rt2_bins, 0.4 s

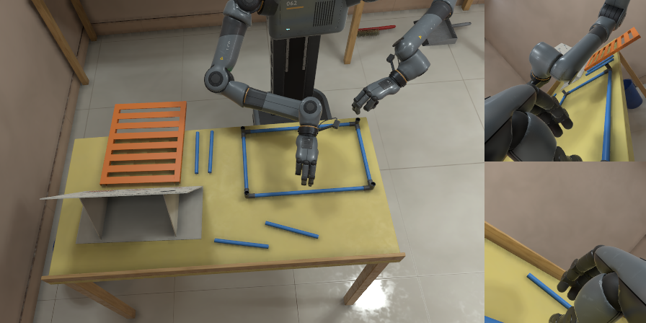R 672 -87 871, 47 -11 -87, 84 -25 49, 29, tips 17 24 123, 26 70 125, 6 69 124, -13 40 67. L 424 146 881, 17 -39 -91, -37 83 -42, 35, tips 17 -21 123, 26 -72 124, 6 -72 125, -13 -40 67. Base. Camera 1275 -282 2051, -51 -1 -86, 9 99 -6

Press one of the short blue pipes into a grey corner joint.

0 182 98 116 142 179 119 178 128 128 128 128 128 128 128 128 128 128 128 128 128 128 128 128 128 128 163 128 128 128 128 128 128 128 128 128 128 128 128 128 128 128
